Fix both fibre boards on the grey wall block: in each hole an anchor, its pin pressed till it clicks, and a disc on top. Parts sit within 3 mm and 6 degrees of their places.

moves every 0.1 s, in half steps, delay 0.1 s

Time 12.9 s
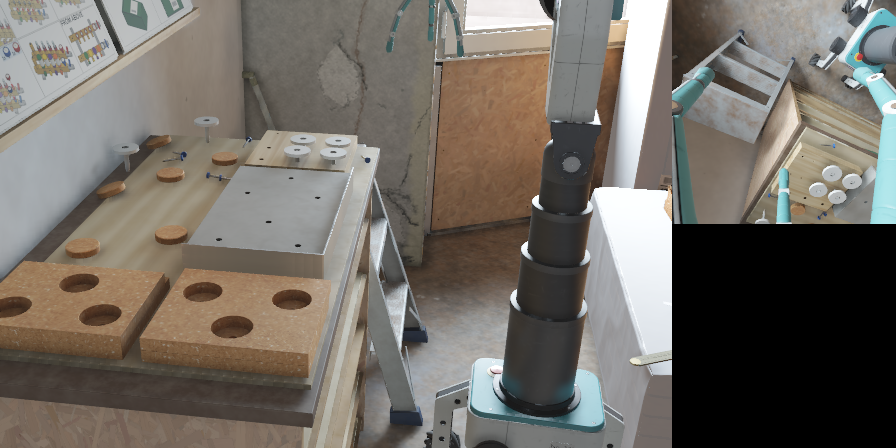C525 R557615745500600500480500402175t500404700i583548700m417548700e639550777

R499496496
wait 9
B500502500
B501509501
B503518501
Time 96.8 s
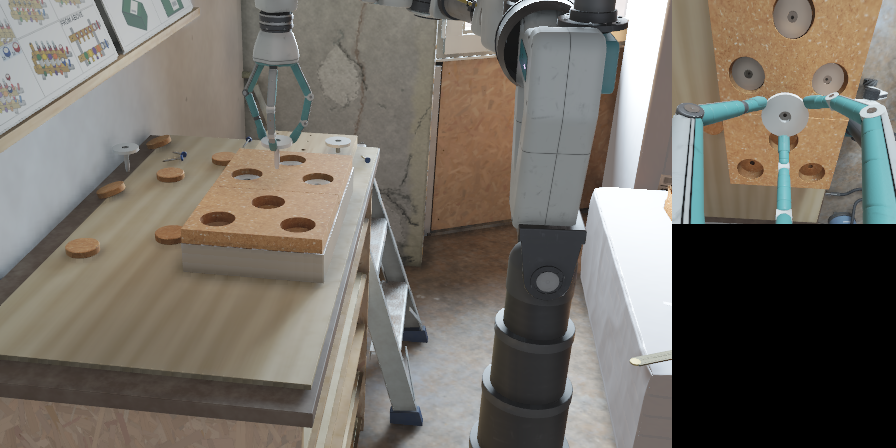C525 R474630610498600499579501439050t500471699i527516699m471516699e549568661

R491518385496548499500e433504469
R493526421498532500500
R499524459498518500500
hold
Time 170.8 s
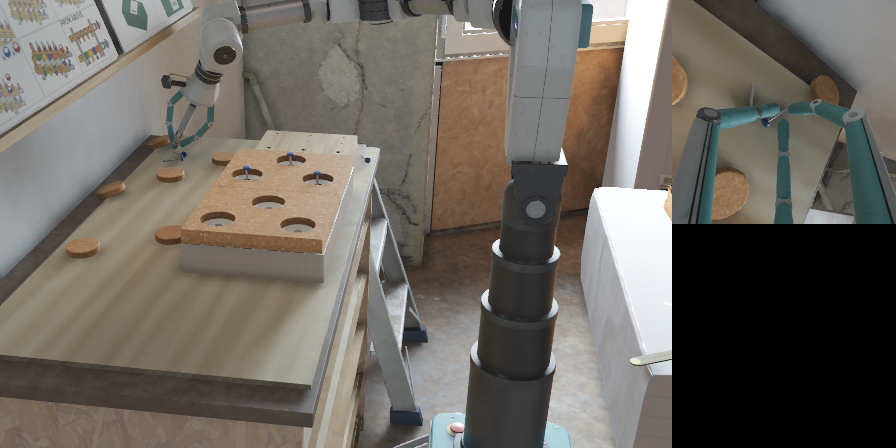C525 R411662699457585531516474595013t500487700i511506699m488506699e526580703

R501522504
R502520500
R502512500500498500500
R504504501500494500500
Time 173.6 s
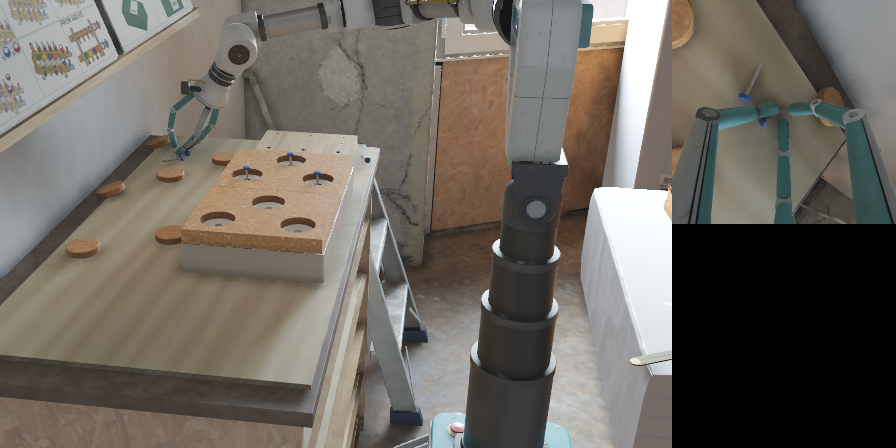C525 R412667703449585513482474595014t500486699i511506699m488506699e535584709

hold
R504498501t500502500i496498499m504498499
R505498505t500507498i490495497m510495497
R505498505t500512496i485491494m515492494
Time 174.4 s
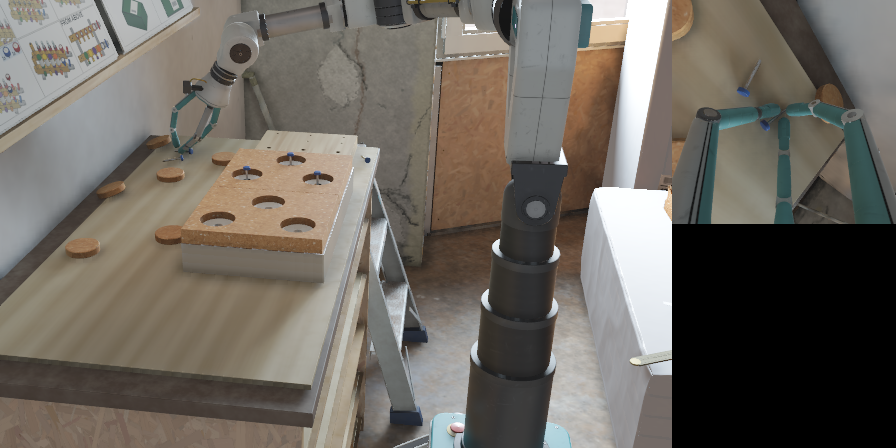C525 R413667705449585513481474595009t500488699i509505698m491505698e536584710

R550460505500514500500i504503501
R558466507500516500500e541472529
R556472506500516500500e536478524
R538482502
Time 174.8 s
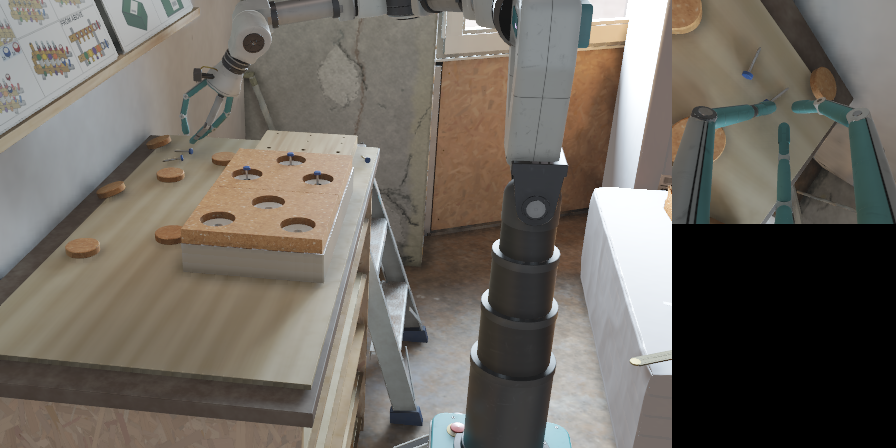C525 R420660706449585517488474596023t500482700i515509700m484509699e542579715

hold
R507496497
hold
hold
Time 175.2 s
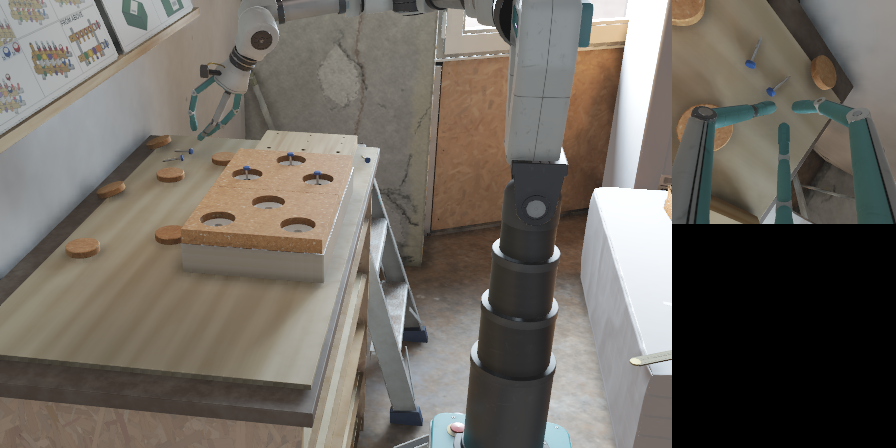C525 R425658707451585519492474596023t500482700i515509700m484509699e545577717

hold
hold
R488508489500498500500
R476518480500496500500
R468528477
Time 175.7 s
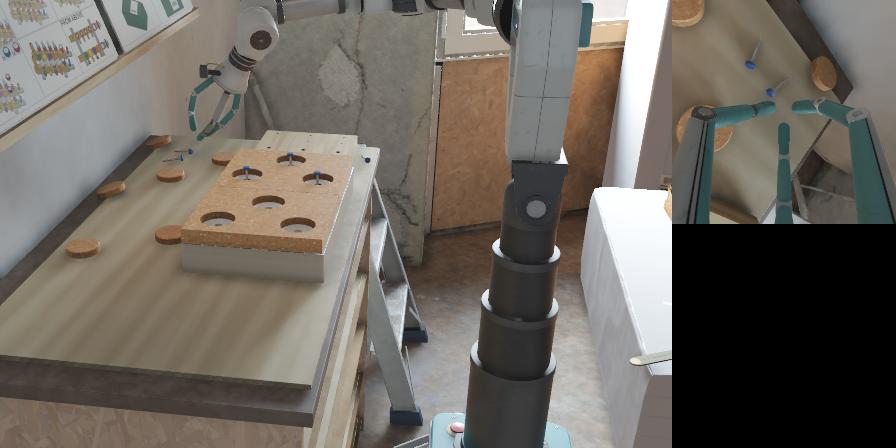C525 R424659706450585519491474596023t500482700i515509700m484509699e544577716

R471532481
R478532487502498500500
R484530490
R489522494
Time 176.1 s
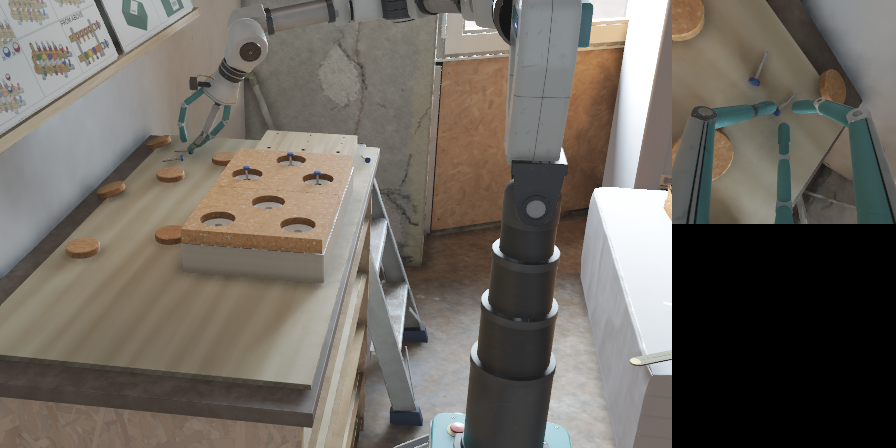C525 R419664703451585518490474596023t500482700i515509700m484509699e539580713

hold
hold
Rt500502500i497498500m502499500
Rt500504500i495497500m504498500
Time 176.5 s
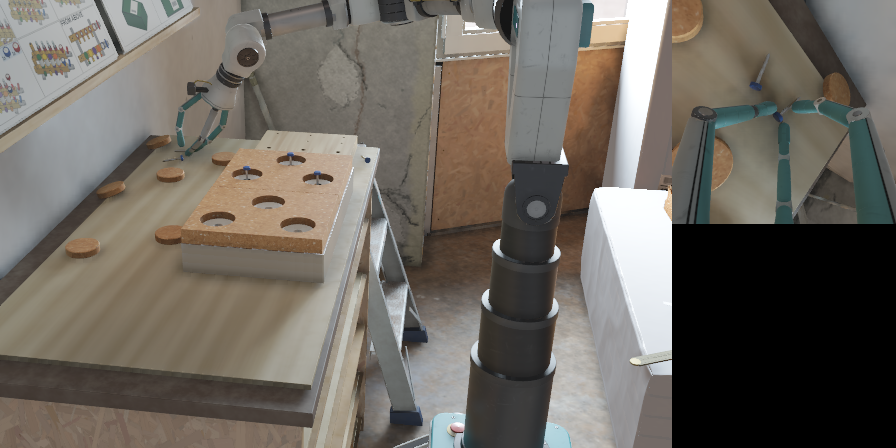C525 R417667703450585518490473596022t500483699i515509700m484509699e537582711

Rt500504500
Rm503498500
Rt500502499i497498498m503498499
hold
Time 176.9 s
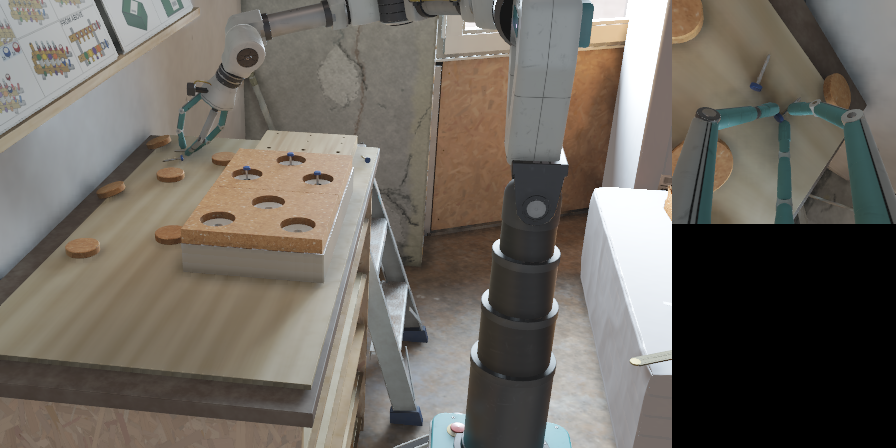C525 R417667703450585518489474596014t500486699i510506700m488508699e537582711

Rt500503500i497498499m503497499
Rt500502500m502497499
hold
R502498498
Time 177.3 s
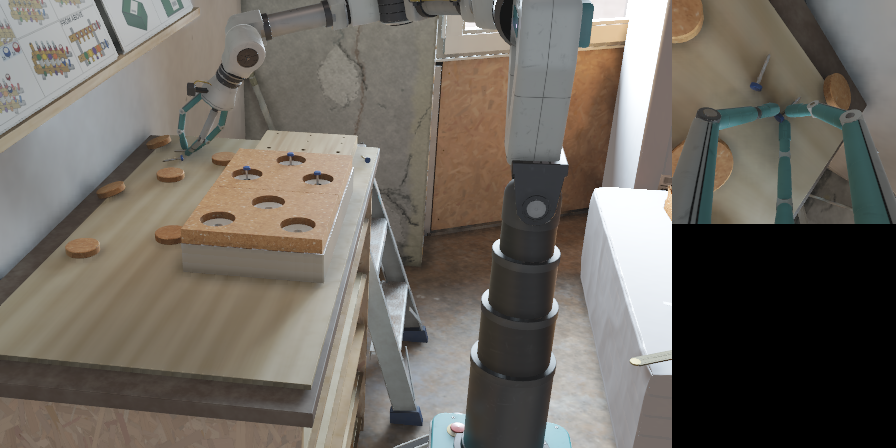C525 R417667703450585518490474596011t500487699i507504698m488508699e537582711

hold
hold
R511472494497502497500
R525448487490506492500
R557434472476512478500
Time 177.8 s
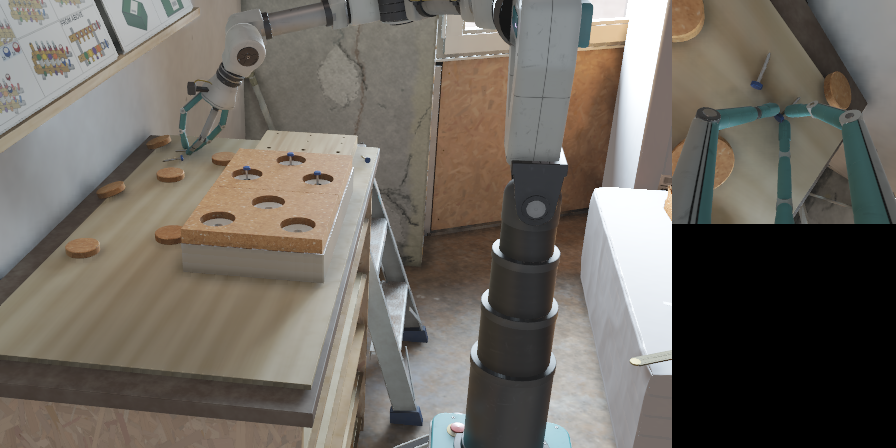C525 R418666703451586517490475596011t500487699i507504698m488508699e537582712

R589444458465520466500
R610456448457526456500
R616462446455528453500
R619464444456528449500
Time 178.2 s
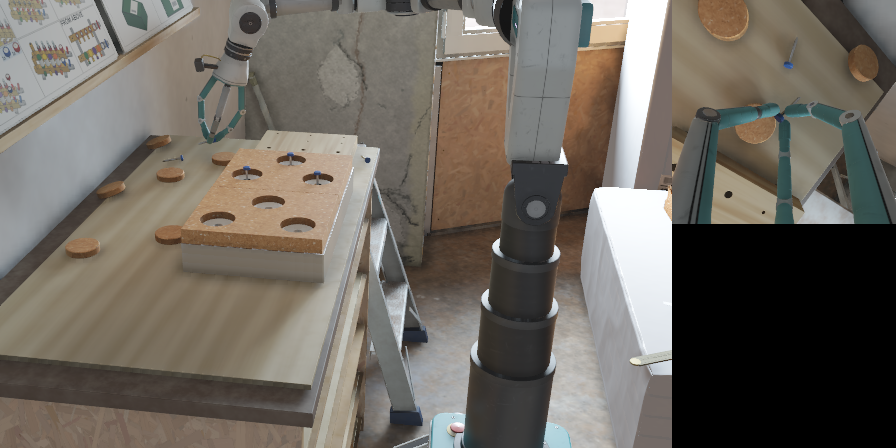C525 R434657695471596503500497600011t500487699i507504698m488508699e541578715

R621466445458530448500
R619466444461530444500
R619468444463530443500e503502503
R619470444466528441500e505504503
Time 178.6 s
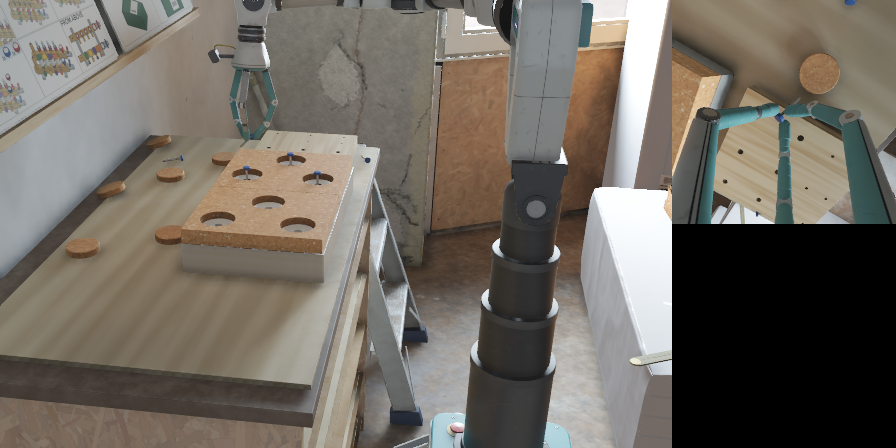C525 R454652685495599484517517597011t500487699i507504698m488508699e544577717

R614474447470526442500
R595492458478520452500
R570510470485514466500
R538514484492508482500
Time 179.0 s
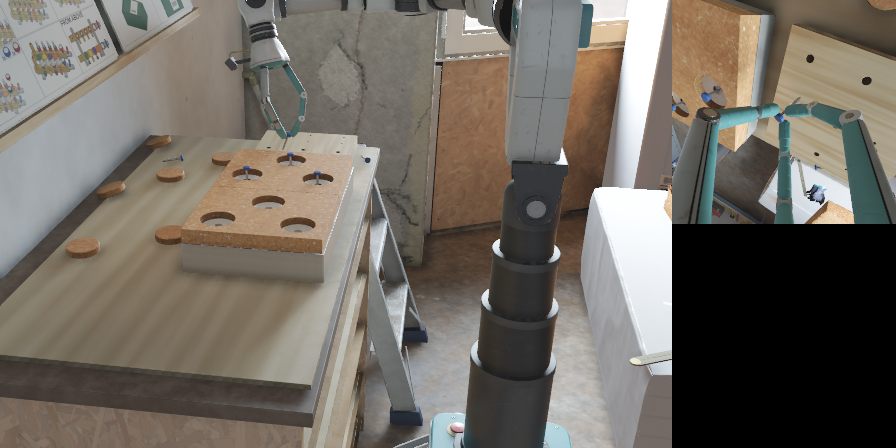C525 R475648675523591464539525589011t500487699i507504698m488508699e546578718

R518508492
hold
R503498497500500498500
R500498498
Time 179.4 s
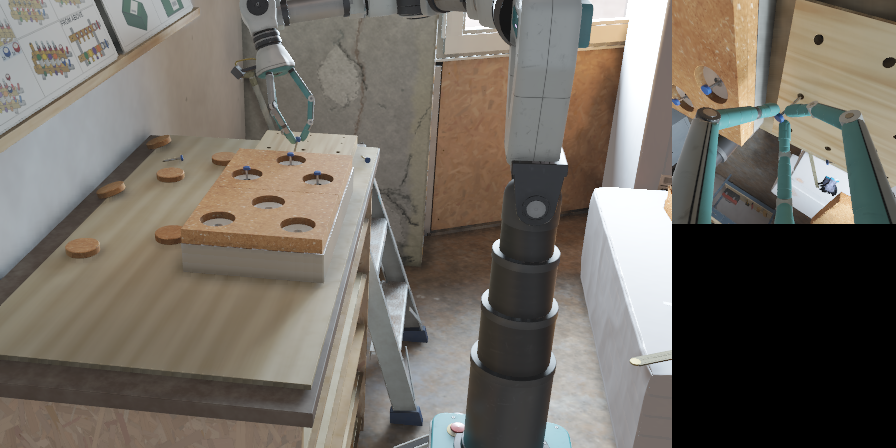C525 R481650673529587460544525586011t500487699i507504698m488508699e548580718

hold
hold
R508506493
R512514490
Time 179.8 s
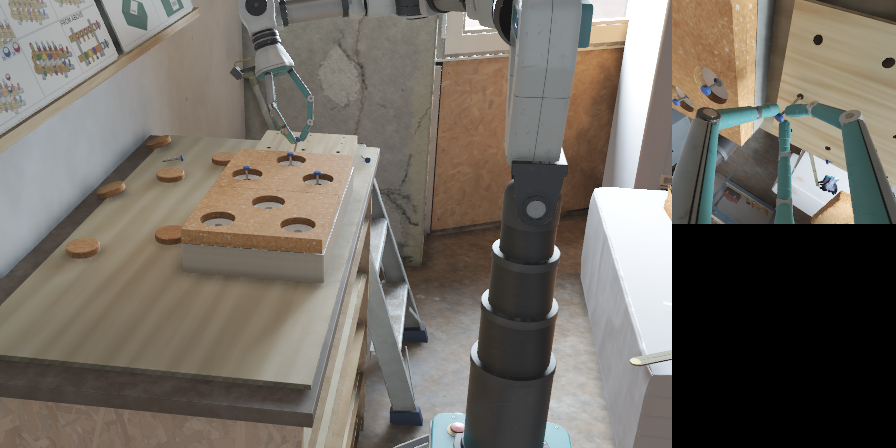C525 R480650673529587460545524586011t500487699i507504698m488508699e547580718

R517518489
R514516493m501496499
R507516497
R502518502
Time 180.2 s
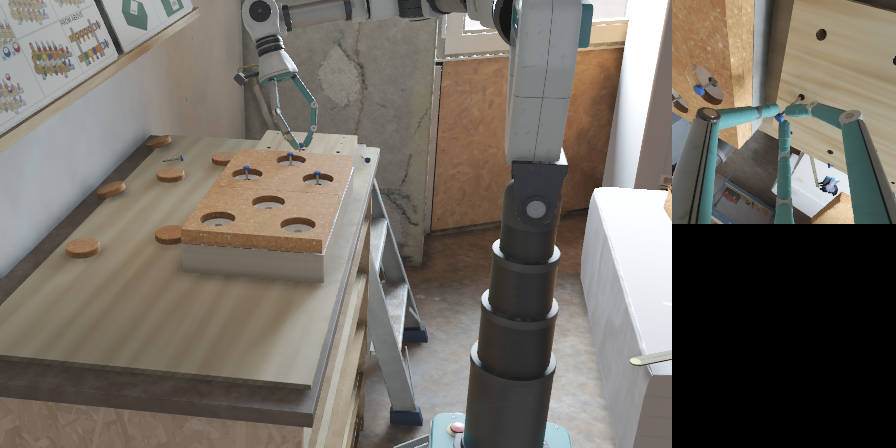C525 R483653672529587460544524586011t500487699i507504698m488507699e548581718

R497520503
R497520503m502498499
R498512502t500501500m501499500
Rt500499500m499500500
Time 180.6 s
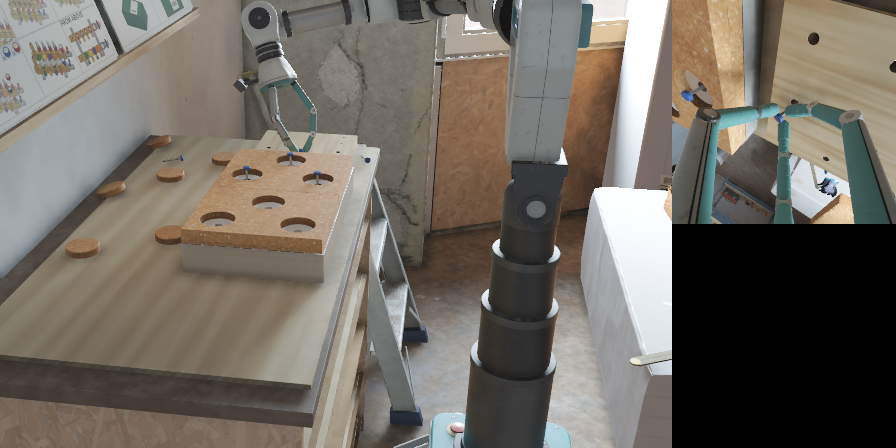C525 R482657673530587460544524586011t500487699i507504698m487507699e548582718

Rt500498500i501501500m499501500
Rt500498500i502501500m498501500
Rt500497500i503502500m498501500
Rt500495500i508505501m495503500
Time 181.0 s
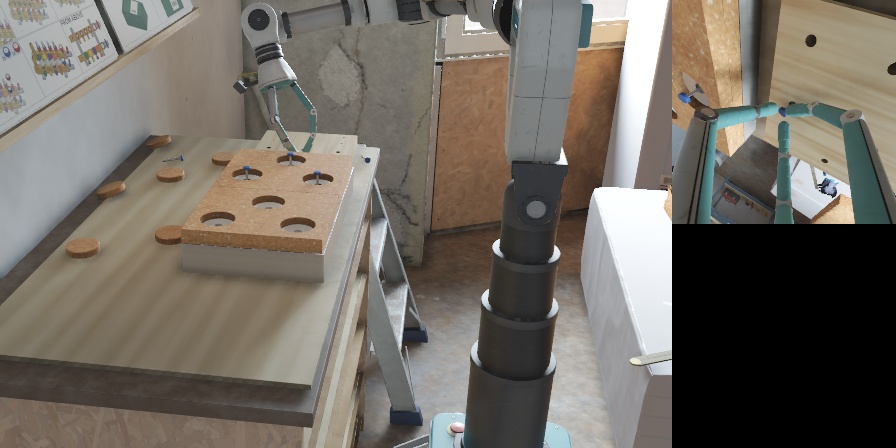C525 R482657673529587460545524586015t500485699i508505698m486508699e548582718

Ri508505501m497502500
hold
Rt500499500i503502500
hold
hold
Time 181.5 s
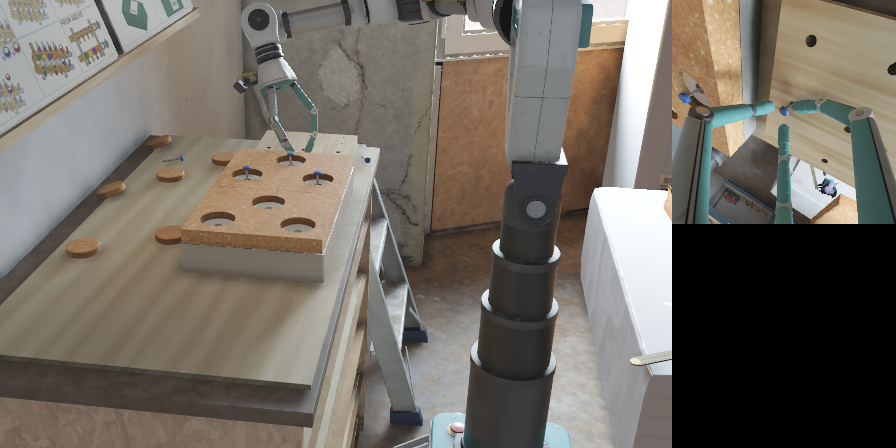C525 R482657673529587460545524586027t500480699i517510699m482510699e548582718

R505488495512500511500
R508480490524498520500
R514476485542498534500
R517484479553498540500
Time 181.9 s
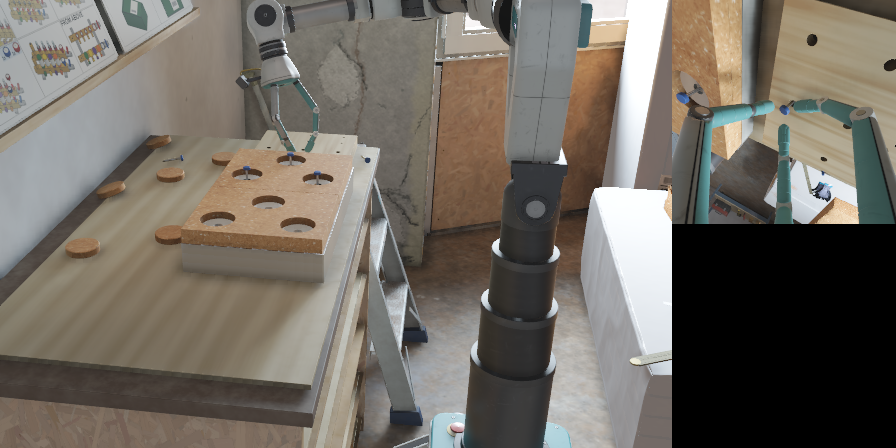C525 R482656673525590466543521588028t500480699i517510699m482510699e550581719

R516490481553498540500
R512494482542498532500
R506496489524498520500
hold
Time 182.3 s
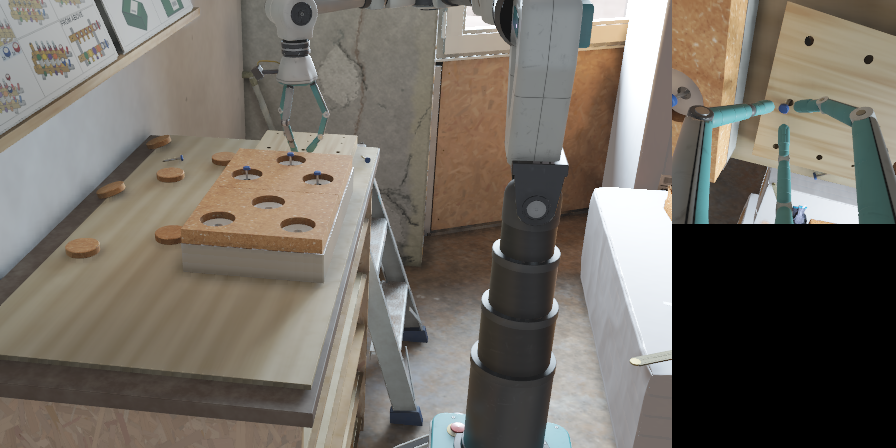C525 R483655672502600497539502592028t500480699i517510699m482510699e556575722

hold
hold
hold
R500516498500504500500
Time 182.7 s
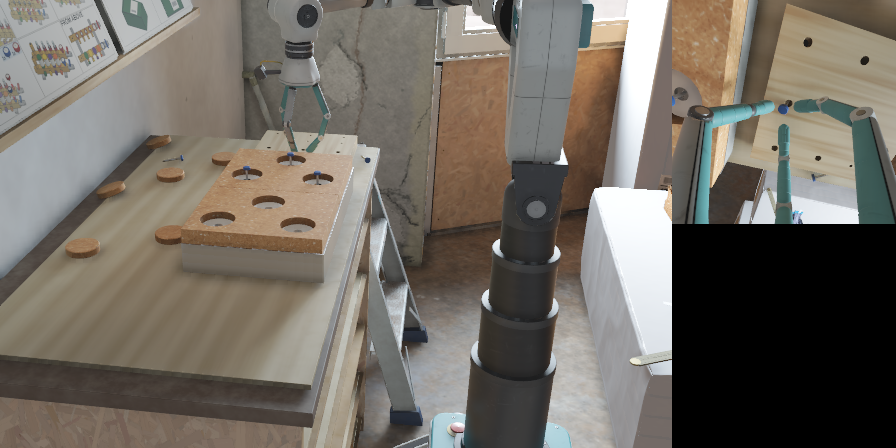C525 R483655672500600499538501592028t500480699i517510699m482510699e556575722

R500532498502506500500t500503500i499499500m502499500
R500532498502506500500t500505500i497498500m504498500
Rm504498500
R502502498500502500500t500504500i497498500m504498500
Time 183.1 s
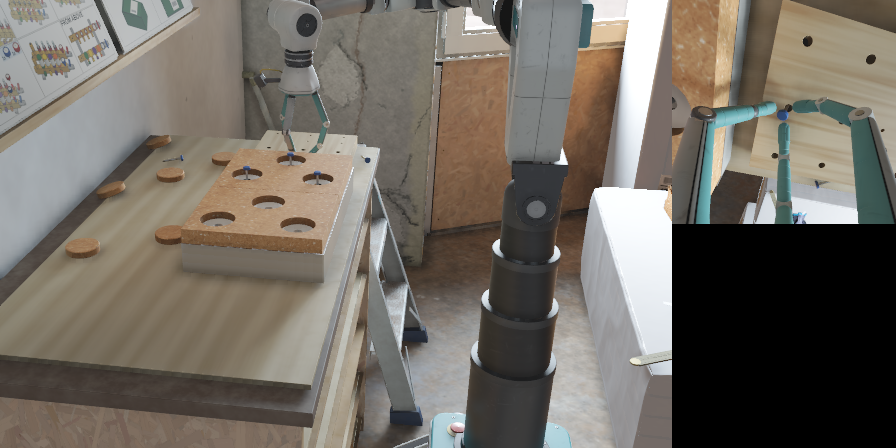C525 R482660672500600500541500591022t500483699i516509699m485509699e555576722

Rt500501500i501500500m501500500
Rt500504499i495497499m505497498
Rt500501500i499499500m501499500
Rt500502500i498499500m502498500
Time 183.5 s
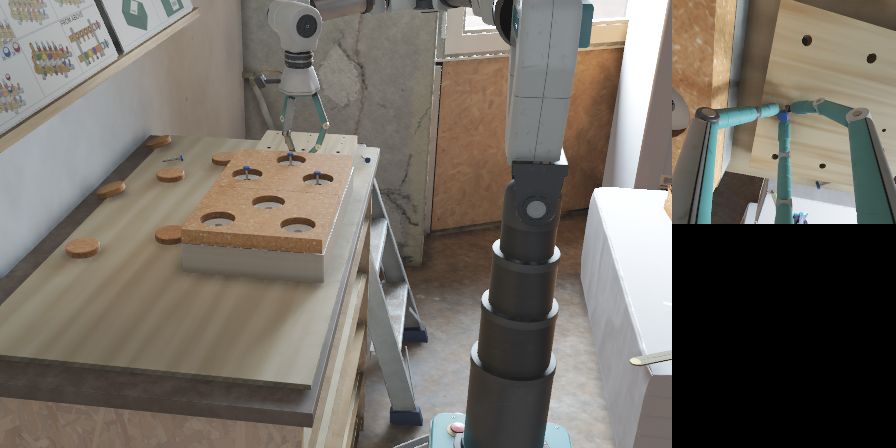C525 R483660672500600500542500591017t500486699i514508699m488507699e555577722

R500496498t500505498i494497498m506496498
R495496505t500501500i499500500m501500500
R489496512t500504499i494497498m505497498
R491498512t500507498i490494497m510495497
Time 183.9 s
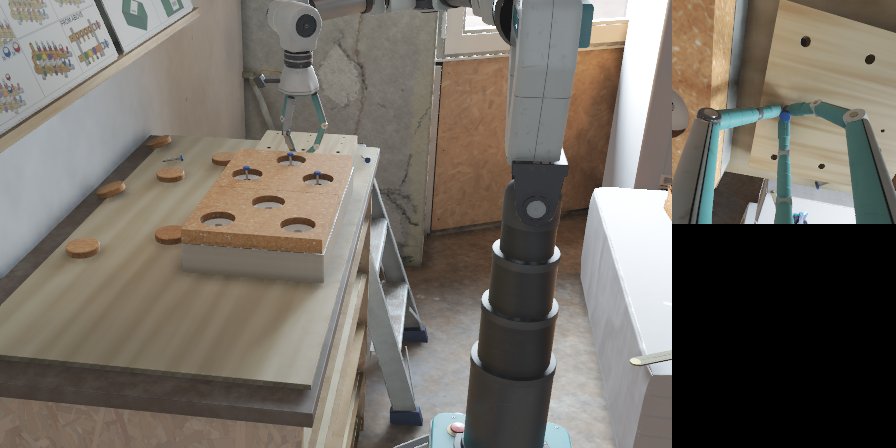C525 R482660673500600500542500591009t500489699i510506698m491505698e555577722

Rt500506498i493496497m507496497
Rt500502500i498499500m502499500
Rt500502500i497498500m502499500
Rt500503499i496497499m504498499
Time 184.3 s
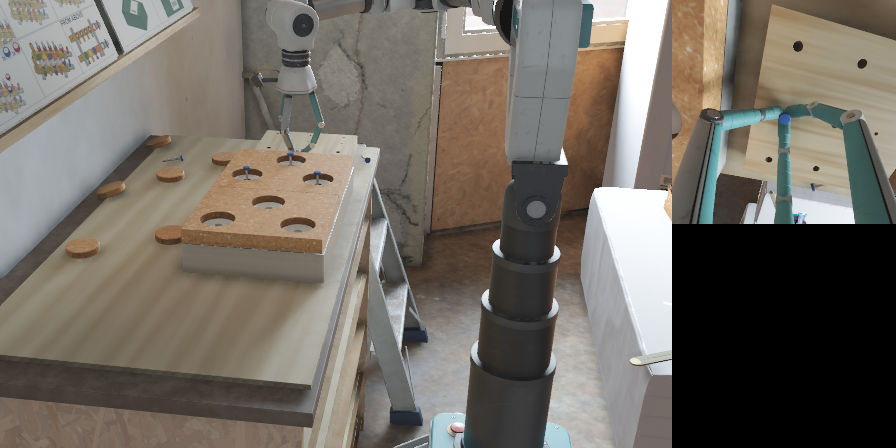C525 R481660674500600500542500591002t500492698i507504698m494503698e555577722

Rt500504499i495497498m506497498
Rt500506498i494496497m507496497
R500492498
R500472498m506496498e503486503
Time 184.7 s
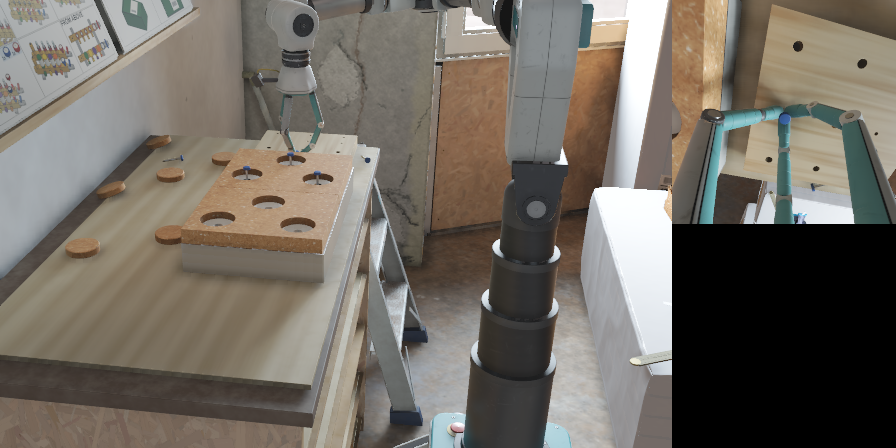C525 R481660674500600500542500591001t500493698i506504698m495503698e555577722

R500448498t500505499i493496498
R495436497
R491438494
R491460496
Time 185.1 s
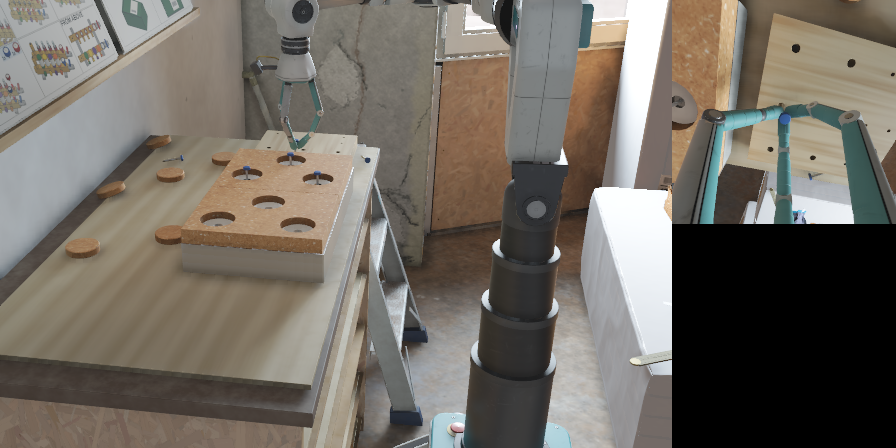C525 R481654674500600500542500591001t500493698i506504698m495503698e555574722

hold
hold
R503496497
hold
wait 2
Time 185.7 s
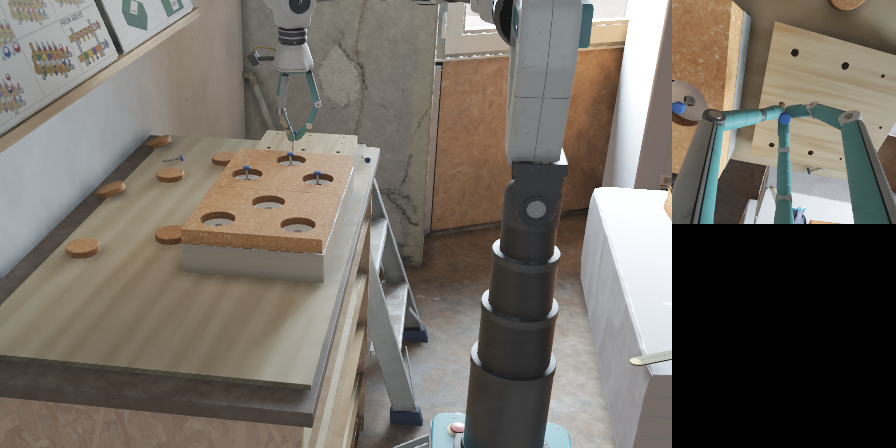C525 R479649674500600500542500591001t500493699i506504698m495503698e554573721

R501472486500498500500
R499448469500496500500
R496436427500490500500
R494446390500484500500m507497497
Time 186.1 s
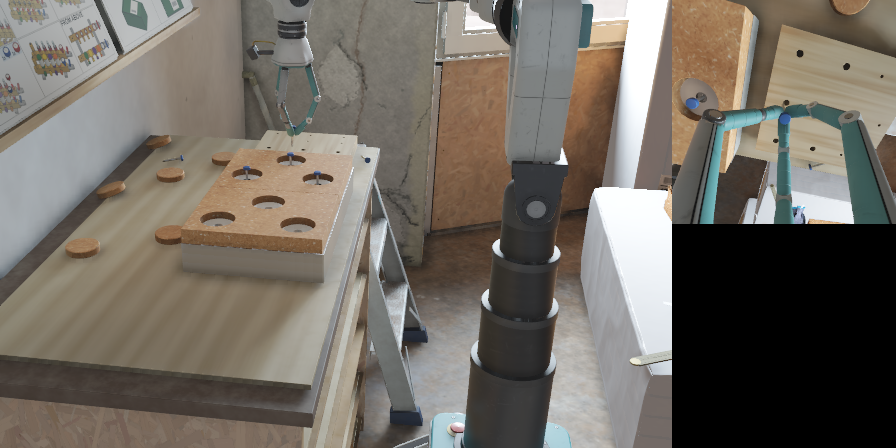C525 R479644671500600500540500592001t500493699i506504698m495503698e553572721

R491458363500480498500e414486454
R489464356500478500500
R491468355500478500500
R494476353500478500500
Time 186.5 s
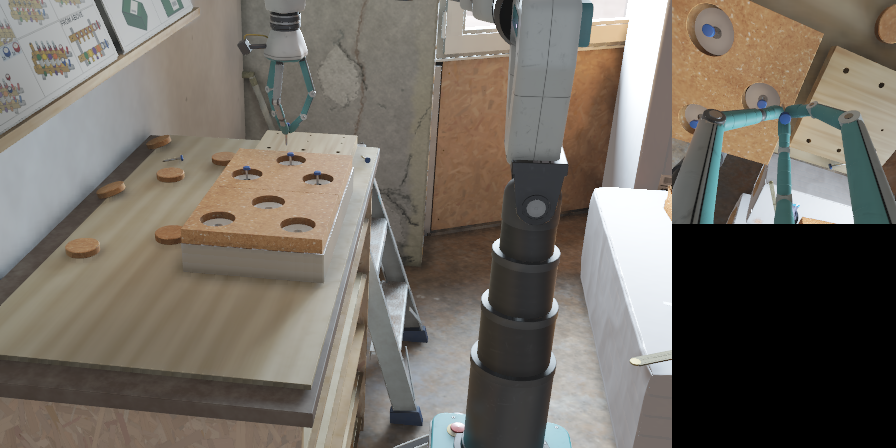C525 R477637651500600500531500595001t500493699i506504698m495503698e539569714

R492486353500480500500
R492496353500480500500
R492506353498480500500e415502410
R492512353498478502500
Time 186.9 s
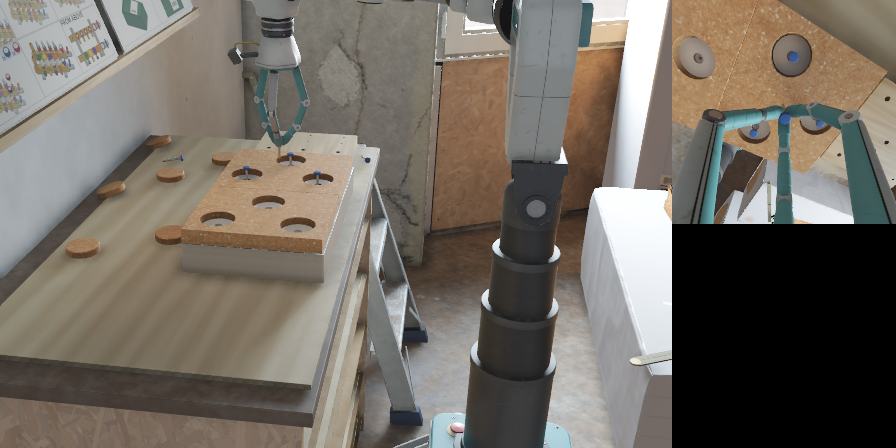C525 R475634622501600500517500599001t500493699i506504698m495503698e521569700

R491518355500478502500
R492522361500478502500
R496530389500484500500
R498536424498490500500
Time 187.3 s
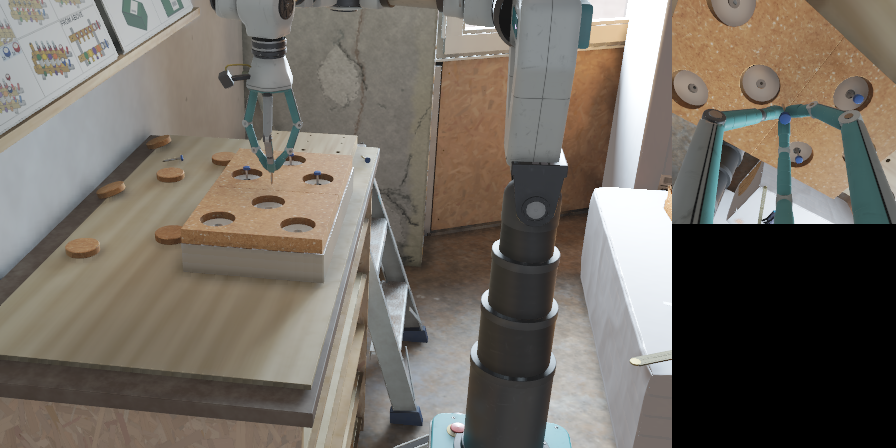C525 R473638597500600500503500600001t500493699i506504698m495503698e507569681

R500528461
R501514486498498502500
hold
hold
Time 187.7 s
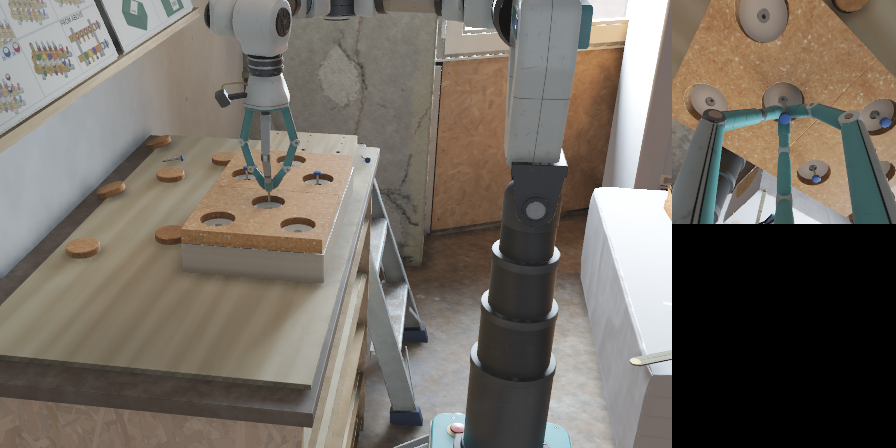C525 R472642590501600500500500600001t500493699i506504698m495503698e503572673

hold
R500510498
R500520498
R500526498
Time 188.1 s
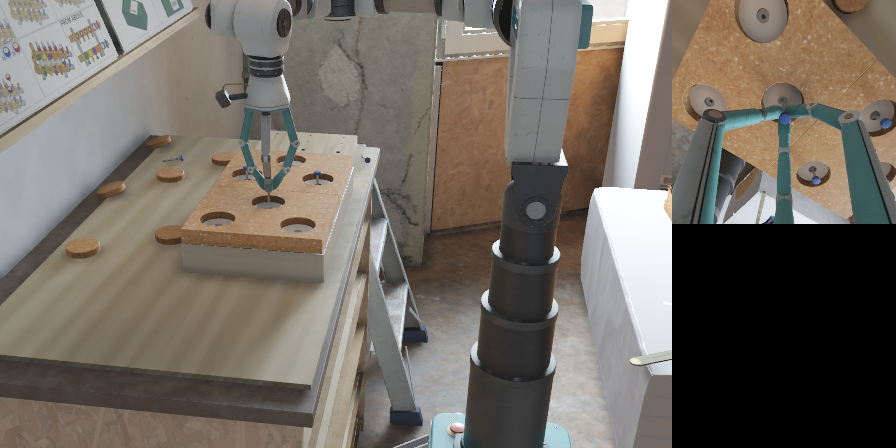C525 R472644590500600499500501600001t500493699i506504698m495503698e503573674

R501522496
hold
R503506497i492495496
R502504498502500500500t500506498i490494495m507496497
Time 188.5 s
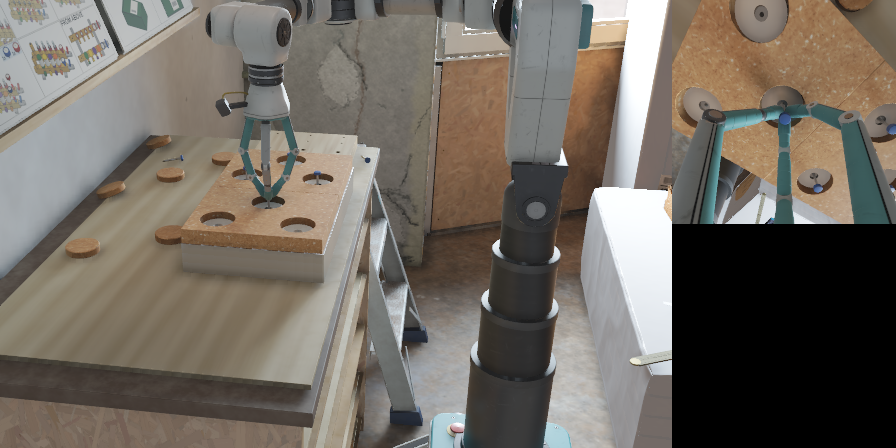C525 R472647590500600499500501600000t500493699i506504698m496503698e503574674

Rt500507497i489494495m509495496
hold
Ri490493495
R500496498
R499490496
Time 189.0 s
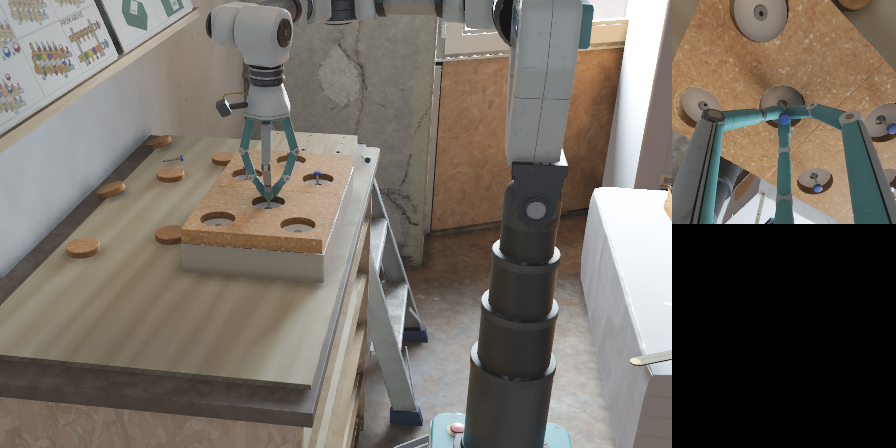C525 R472647590500600500500500600000t500493698i505504697m496503697e503574673

R499496496
R501504496t500504499i494495498m505497499
R502508498
hold
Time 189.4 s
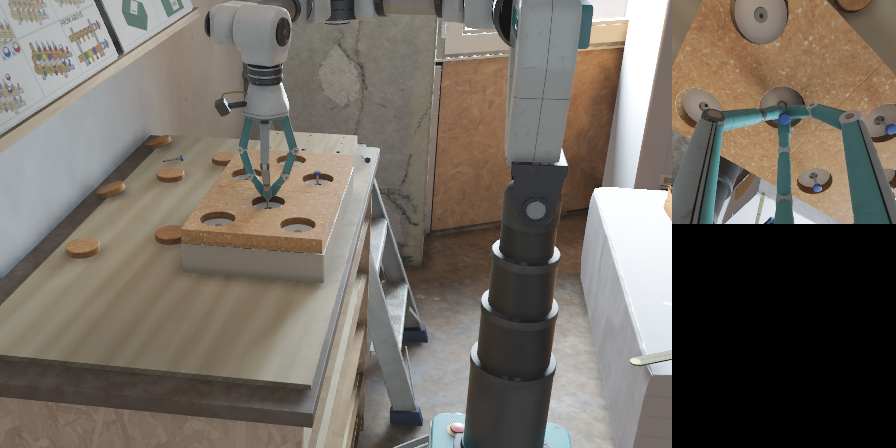C525 R472647590500600500500500600000t500493698i506504697m495503698e503574673

Rm505497498
hold
hold
R501508496
R501516496
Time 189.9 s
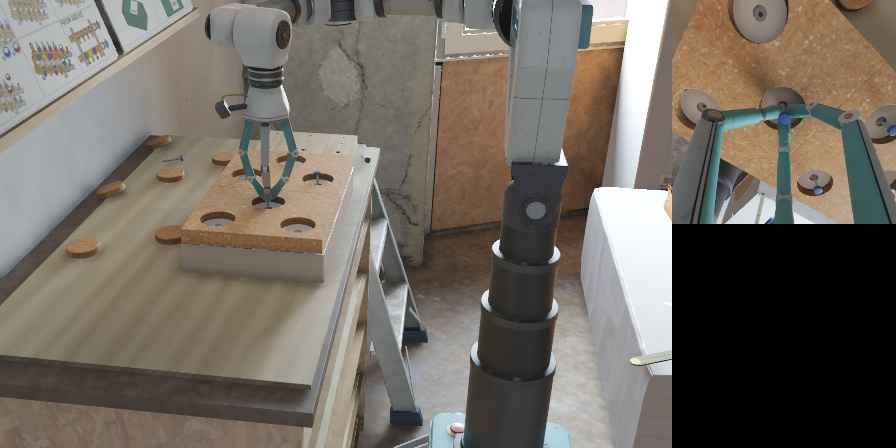C525 R472647590500600500500500600001t500492699i506504698m495503698e503575673

R503516497
hold
hold
hold
